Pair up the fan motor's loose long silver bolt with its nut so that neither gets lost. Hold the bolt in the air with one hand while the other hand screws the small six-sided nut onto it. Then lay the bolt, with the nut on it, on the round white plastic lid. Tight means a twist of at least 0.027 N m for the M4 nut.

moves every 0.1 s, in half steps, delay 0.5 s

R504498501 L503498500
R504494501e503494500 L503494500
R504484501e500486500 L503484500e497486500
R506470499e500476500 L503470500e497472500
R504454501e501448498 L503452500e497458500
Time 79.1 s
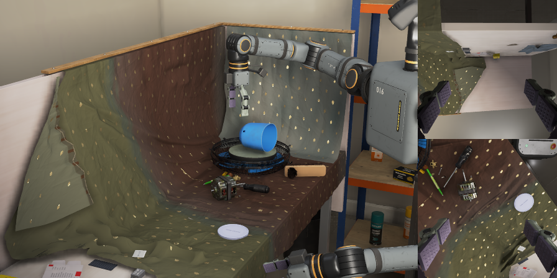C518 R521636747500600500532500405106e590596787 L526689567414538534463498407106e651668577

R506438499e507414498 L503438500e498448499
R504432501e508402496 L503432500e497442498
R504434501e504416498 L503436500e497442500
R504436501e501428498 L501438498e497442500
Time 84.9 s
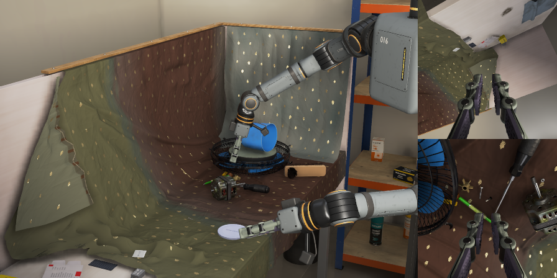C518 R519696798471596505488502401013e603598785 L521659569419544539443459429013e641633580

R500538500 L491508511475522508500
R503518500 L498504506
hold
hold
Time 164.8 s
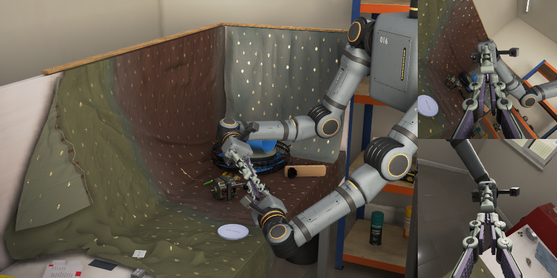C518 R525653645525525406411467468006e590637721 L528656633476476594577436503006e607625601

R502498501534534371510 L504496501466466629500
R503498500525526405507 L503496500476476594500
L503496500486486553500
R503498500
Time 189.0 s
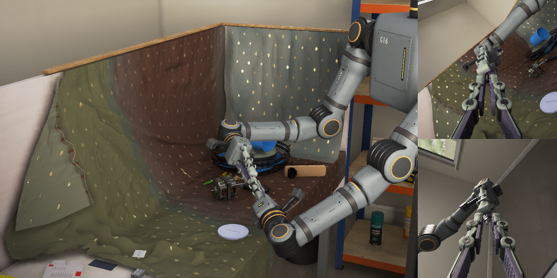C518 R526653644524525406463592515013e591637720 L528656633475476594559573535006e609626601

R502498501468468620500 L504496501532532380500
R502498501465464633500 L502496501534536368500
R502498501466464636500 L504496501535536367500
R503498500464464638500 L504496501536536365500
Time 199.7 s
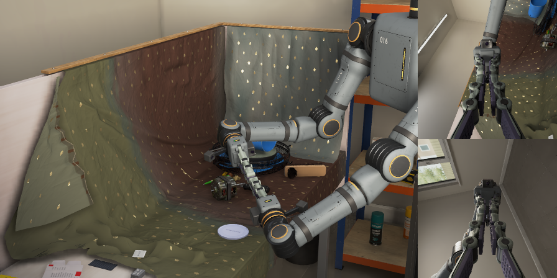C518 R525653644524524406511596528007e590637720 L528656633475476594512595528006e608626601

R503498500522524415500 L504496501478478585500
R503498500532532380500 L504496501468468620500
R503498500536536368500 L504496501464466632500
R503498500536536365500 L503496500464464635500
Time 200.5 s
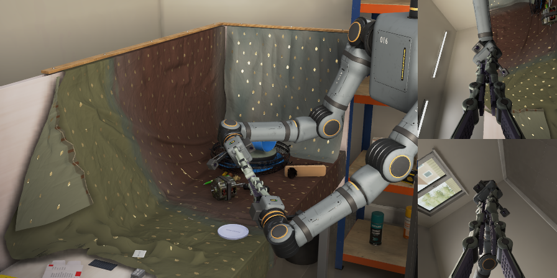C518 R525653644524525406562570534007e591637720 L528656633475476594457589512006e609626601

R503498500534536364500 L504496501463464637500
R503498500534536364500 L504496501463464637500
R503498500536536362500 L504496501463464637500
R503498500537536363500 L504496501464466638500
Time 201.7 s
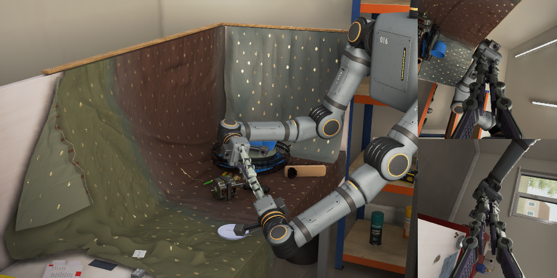C518 R526653644525525406498404474007e590637720 L528656633476475594479407470006e607625600

R502498501536538362500 L504496501463464637500
R502498501536536362500 L504496501463464637500
R503498500536536362500 L504496501464464635500
R503498500534536364500 L503496500466464636500
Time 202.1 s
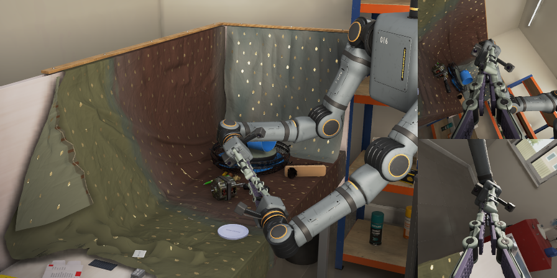C518 R526653644525525406427441465007e590637720 L528656633476475594555417492006e607625601

R503498500536538365500 L503496500466464636500
R503498500537538363500 L503496500464464638500
R502498501535534369500 L504498501465466631500
R502498501525524405500 L504496501474474594500
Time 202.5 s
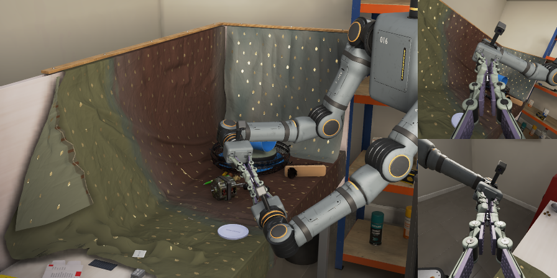C518 R526653644525524406404517479006e590637720 L529656633476476594596480520006e608626601

R502498501514514447510 L504496501486486553500
R503498500505506481507
hold
hold
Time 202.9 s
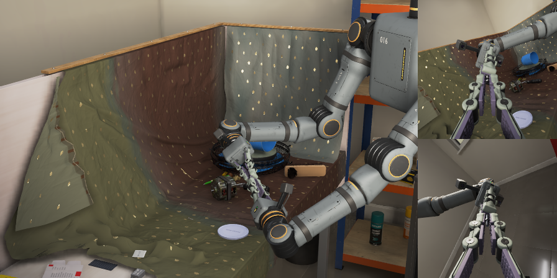C518 R526653644524525406441581506006e591637720 L528656633476476594576555534006e608626601

R503498500500500500500
hold
hold
hold
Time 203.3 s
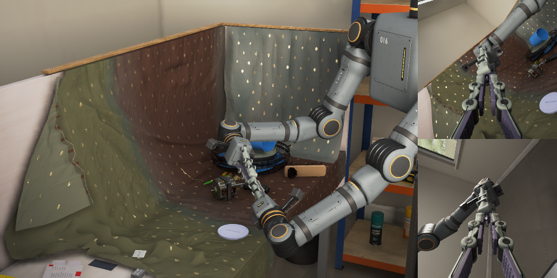C518 R526653644524525406462592514016e591637720 L529656633476476594559573534006e608626601

hold
R502498501489488542500 L503498500511510458500
R502498501477478587500 L503498500522522415500
R502498501468468620500 L503496500532532380500
R502498501465466633500 L504496501535534369500
R503498500466464636500 L504496501536536365500
R503498500464464638500 L506496502536536365500
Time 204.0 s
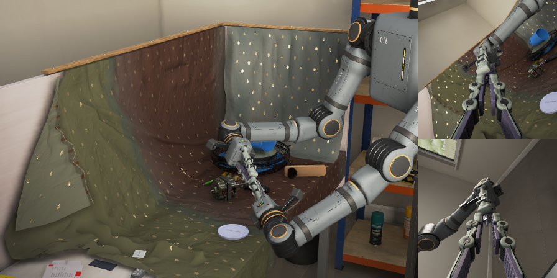C518 R526653644524525406462591514013e591637720 L528656633476476594559573534006e608626601

R504498501464464638500 L504496501537536363500
R502496501464462638500 L504496501536536365500
R502498501466464636500 L504496501534536364500
R502498501466464636500 L504496501534536364500
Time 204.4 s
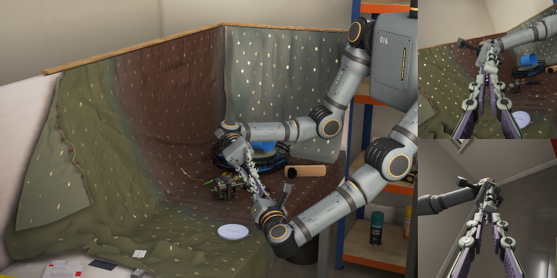C518 R526653644524524406414551491013e590637720 L528656633476476594594516529006e608625601

R503498500466464636500 L504496501536536362500
R503498500464462638500 L504496501537536363500
R503498500464462638500 L504496501537536363500
R503498500464462638500 L504496501536536365500
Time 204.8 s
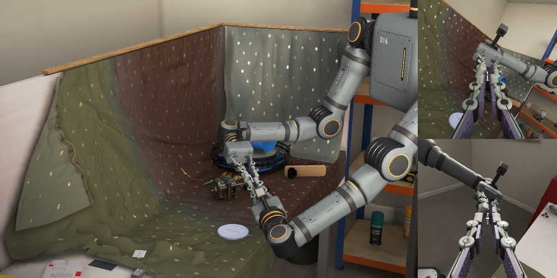C518 R526653644524525406409474469013e590637720 L528656633476475594581441506006e607625600

R502498501466464636500 L504496501536536365500
R502496501466464636500 L504496501536536365500
R503498502464464635500 L504496501537536363500
R503498500463464637500 L504496501536536362500
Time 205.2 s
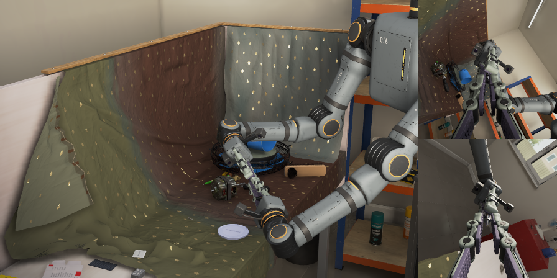C518 R526653644525525406461414467013e590637720 L528656633476475594516404479006e607625601

R503498500464464638500 L504496501536536362500
R503498500464464638500 L504498501534536364500
R503498500464464638500 L504498501536534365500
R503498500464464638500 L504496501536534365500
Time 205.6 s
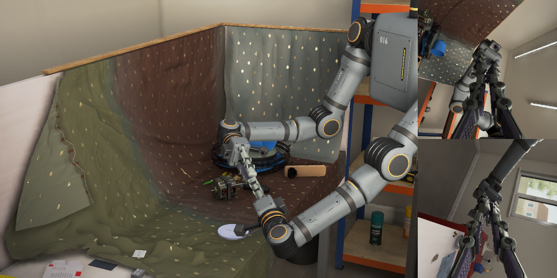C518 R526653644524526406539409485013e590637720 L528656633476475594441427465006e607625601

R502498501464464638500 L504496501537536363500
R502498501464464638500 L503496500537536363500
R502498501466464636500 L503496500536536362500
R503498500466464636500 L503496500534536364500
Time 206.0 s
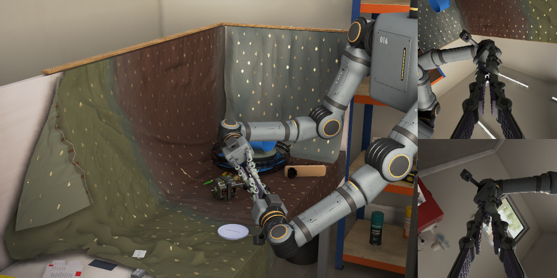C518 R526653644524525406592462513013e591637720 L528656633475475594403498474006e608626601

R503498500466464636500 L504496501534536364500
R503496500465466631487 L504496501534534371500
R503498500475474595500 L504498501526524406500
R502498501485486554500 L504498501514514447500
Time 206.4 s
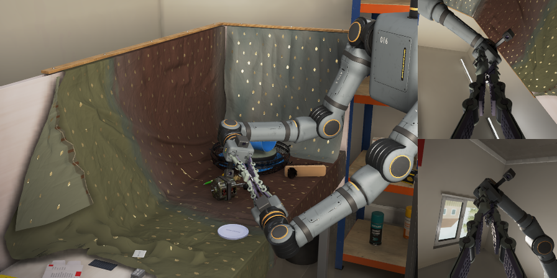C518 R526653644524525406586540532013e591637720 L528656633475475594428569499006e608626601

hold
hold
hold
hold
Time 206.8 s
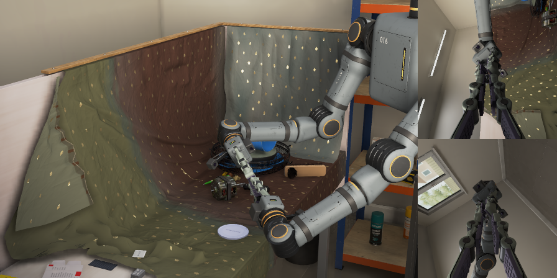C518 R526653644524525406527591531013e591637720 L528656633475476594496597524006e608626601

hold
hold
R503498500512510459500 L503496500489488542500
R503498500523522416500 L503496500478478585500
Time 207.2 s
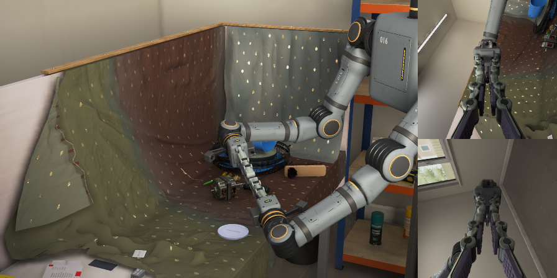C518 R525653644524524406511595527007e591637720 L528656633475476594512595528006e608626601

R503498500532532380500 L503496500468468620500
R504498501535536367500 L504496501465466633500
R504498501534536364500 L504496501464464635500
R504498501536536362500 L504496501466464636500
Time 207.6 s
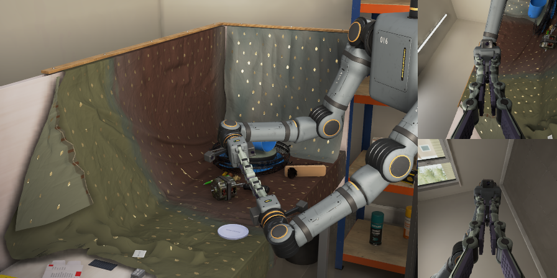C518 R525653644524524406512595528006e591637720 L528656633475476594511595527006e608626601

R503498500536536362500 L504496501466464636500
R503498500536536362500 L503496500464464638500
R503498500534536364500 L503496500463464637500
R503498500534536364500 L504496501463464637500
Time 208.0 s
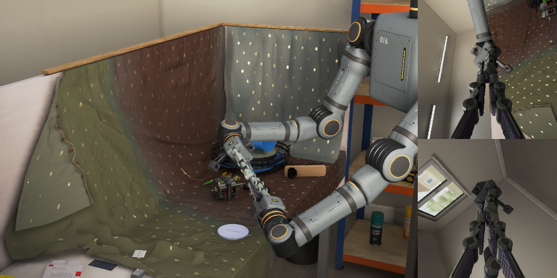C518 R526653644523525406570563534006e591637720 L528656633475476594448585508006e608626601

R503498500534536364500 L504496501463464637500
R503498500536534362500 L504496501464464638500
R502498501536536362500 L504496501466464636500
R502498501537536363500 L504496501466466636500
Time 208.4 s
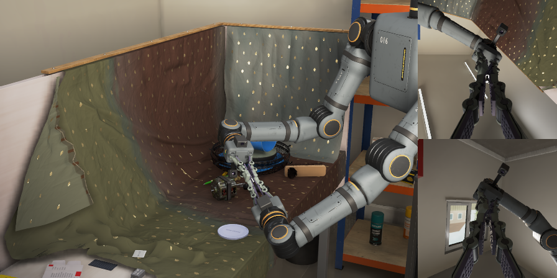C518 R526653644524525406597488521006e591637720 L528656633475475594405524481006e608626601

R502498501536536365500 L503496502463466637500
R503498500536536365500 L504496501463464637500
R503498500534536364500 L504496501464464638500
R503498500536536362500 L504496501464464638500
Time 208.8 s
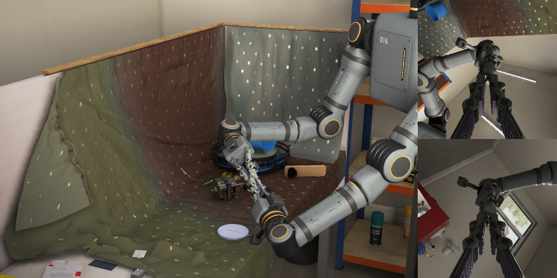C518 R526653644524525406562422495006e590637720 L529656633475475594422447465006e608626601

R503498500536536362500 L504496501464464638500
R502498501537536363500 L504496501463464637500
R503498500537536363500 L504496501464464635500
R503498500536536365500 L504496501464464635500
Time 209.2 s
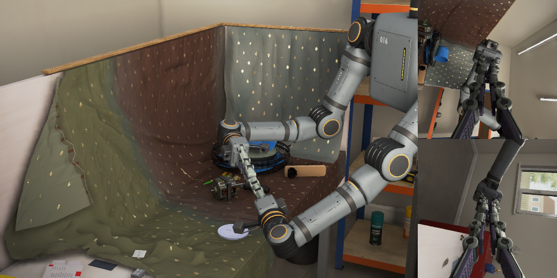C518 R526653644525525406488405471006e590637720 L528656633475475594489405472006e608626601

R503498500536538365500 L504496501464464638500
R503500500534538364500 L503496500464464638500
R502500501536538362500 L503496500464464638500
R502500501536536362500 L503496500463464637500
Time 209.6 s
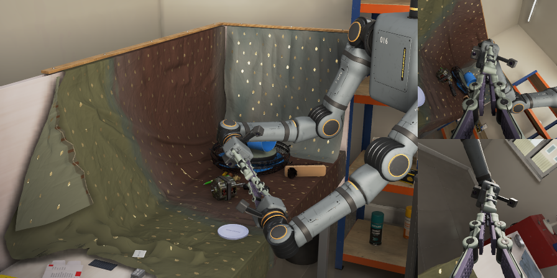C518 R526653644525525406421450465006e590637720 L528656633476475594563423496006e608626601

R503500500537536363500 L504496501463464637500
R503498500534534371500 L504496501466466629500
R503498500526524406500 L504496501476476594500
R503498500514514447510 L503496500489486552500
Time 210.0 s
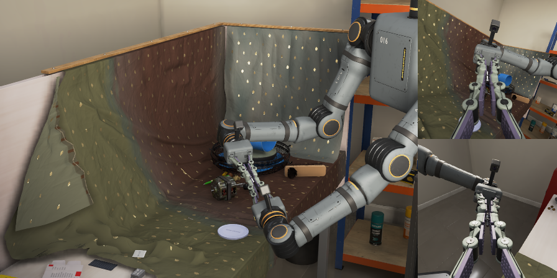C518 R526653644524524406405526482006e590637720 L529656633476476594597490522006e608625601

R502498501506506479507
hold
L504496501499500502500
hold
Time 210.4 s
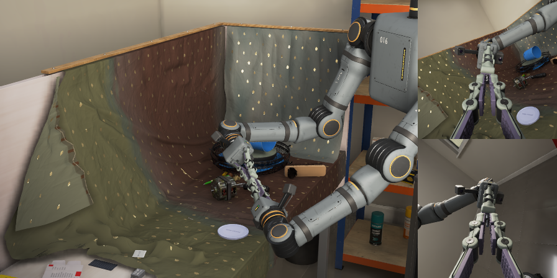C518 R526653644524524406449585509006e591637720 L529656633476476594570562534006e608626601

hold
hold
R503498500
hold
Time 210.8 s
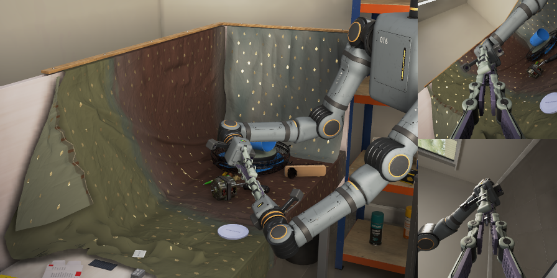C518 R526653644524524406463592515013e591637720 L528656633475475594559573535006e608625601

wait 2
R503498500489488542500 L504496501511510458500
R503498500478476585500 L504496501522522415500
R503498500468468620500 L504498501532532380500
R503498500465464633500 L503496500535534369500
R503498500466464636500 L502496501536536365500
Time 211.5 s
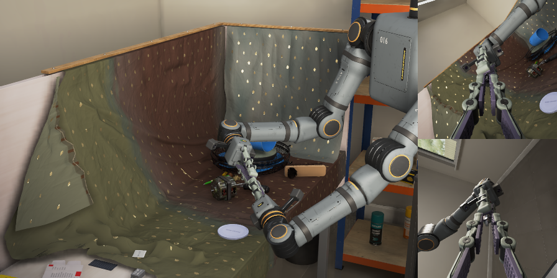C518 R526653644524525406463592515013e591637720 L528656633476476594559573534006e608626601

R503498500464464638500 L504496501534536364500
R503498500464464638500 L504496501536536362500
R502498501464464638500 L504496501534536364500
R502498501466464636500 L504496501537536363500
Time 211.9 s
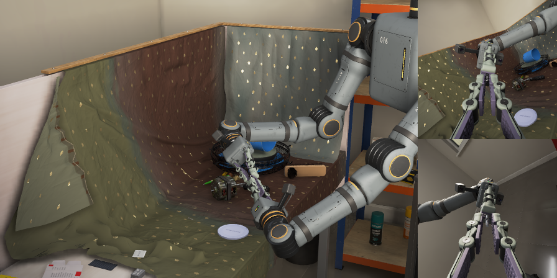C518 R526653643524524406420559495013e591637720 L528656633476476594592526530006e608625601

R502498501466462636500 L504496501536536365500
R503498500466462636500 L504496501536536365500
R503498500464462638500 L504496501536536365500
R503498500463464637500 L504496501536536362500
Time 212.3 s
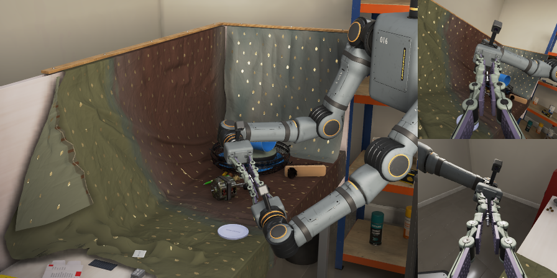C518 R526653643524525406406484471013e591637720 L528656633476476594586449509006e608625601

R503498500463464637500 L504496501536536362500
R503498500464464638500 L504496501536536362500
R503498500464464638500 L504496501536534365500
R503498500464464638500 L504496501536534365500
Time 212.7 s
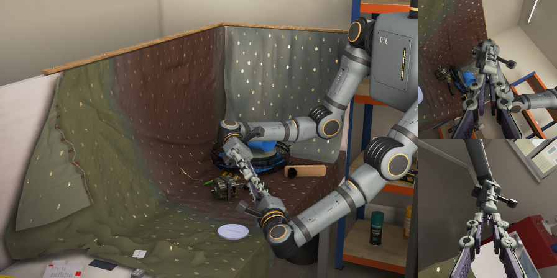C518 R526653643525525406452419466013e590637719 L528656633476475594526405482006e607625600

R503498500466464636500 L504496501536534365500
R503498500466464636500 L504496501537536363500
R503498500466464636500 L504496501537536363500
R503498500464464638500 L504496501537536363500
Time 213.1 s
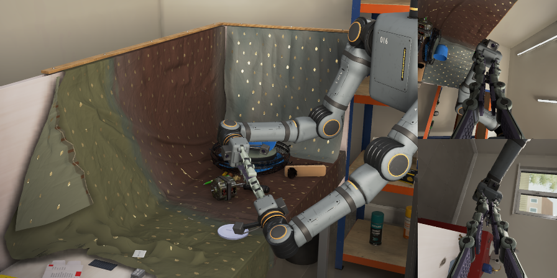C518 R526653643524525406530406483013e590637720 L528656633476475594449421466006e607625601

R502498501464464638500 L504498501536536362500
R502498501464464638500 L504498501536536362500
R502498501464464638500 L503496500536536365500
R503498500464464638500 L503496500536536365500
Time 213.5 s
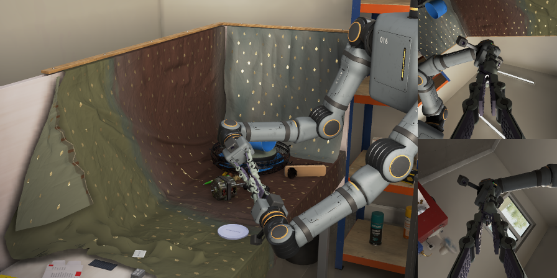C518 R526653643524525406588453510013e591637720 L528656633475475594405488471006e608626601

R503498500466464636500 L503496500536536365500
R503498500466464636500 L504496501536536362500
R503498500466466629487 L504496501534534371500
R503498500475474595500 L504498501524524406500
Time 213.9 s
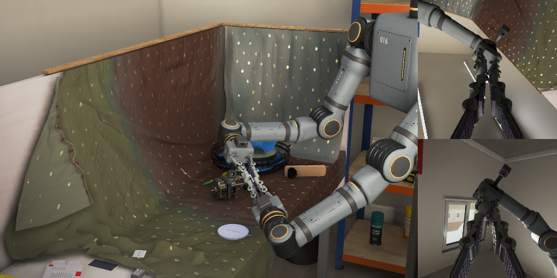C518 R526653643524525406590531531013e591637720 L529656633475475594422562495006e608626601

R503498500485486554500 L504496501514514447500
hold
hold
hold
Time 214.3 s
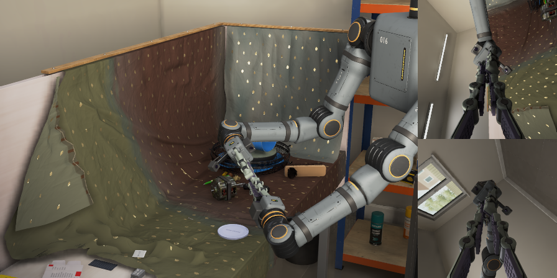C518 R526653643524525406535588532013e591637720 L528656633475476594488597522006e608626601

hold
hold
hold
R502498501512510459500 L504496501488488544500
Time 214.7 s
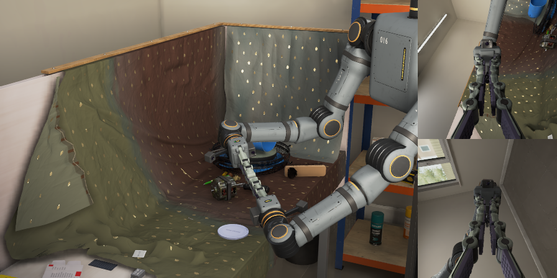C518 R526653643524524406511595527006e591637720 L528656633475476594512595528006e608626601

R503498500523522416500 L504496501477478587500
R503498500532532380500 L504496501470468622500
R503498500535536367500 L504496501466466632500
R503498500536536365500 L503496500466464636500
R502498501536536362500 L503496500463464637500
R503498500537536363500 L503496500464464638500
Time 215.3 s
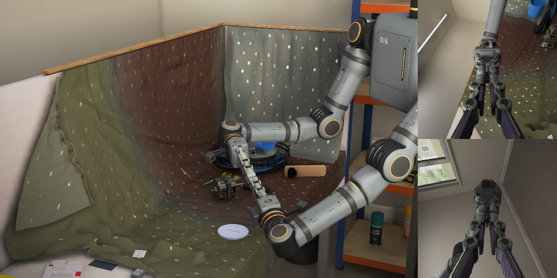C518 R526653643524524406522593530006e591637720 L528656633475476594501597525006e609626601

R503498500536536362500 L504496501463464637500
R503498500536536365500 L504496501464464638500
R503498500534536364500 L504496501464464638500
R503498500534536364500 L504496501464464638500
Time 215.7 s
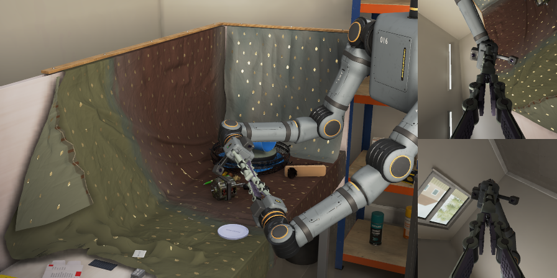C518 R526653643524525406582546533006e591637720 L528656633475475594432574501006e608626601

R502498501536536362500 L504496501463464637500
R502498501536536362500 L504496501463464637500
R503498500537536363500 L504496501464464635500
R503498500536536365500 L504496501466466636500
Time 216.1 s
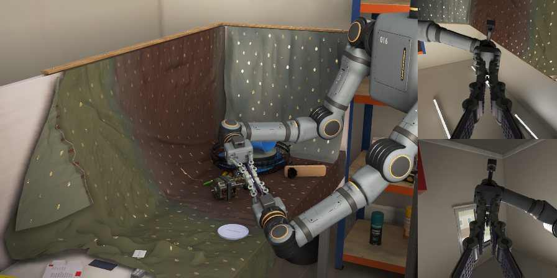C518 R526653643524525406594469515006e591637719 L528656633475476594403504475006e608626601

R503498500536536365500 L503496500464466638500
R502498501534536364500 L503496500464464638500
R502498501536536362500 L503496500463464637500
R503498500536536362500 L504496501463462637500
